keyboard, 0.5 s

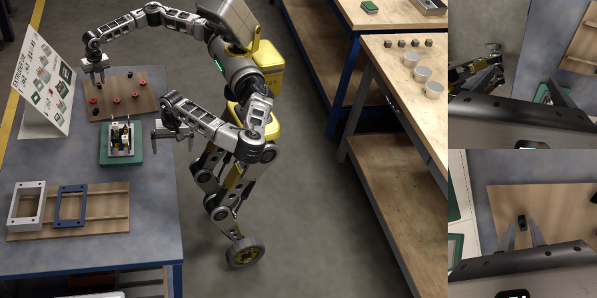R -479 1277 1664, 0 100 0, 87 0 49, 29. L -109 1140 1130, 0 100 0, -99 0 -14, 110. Base. Camera 1320, 4 71 71, 100 -6 0

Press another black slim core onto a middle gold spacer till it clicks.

R> f13
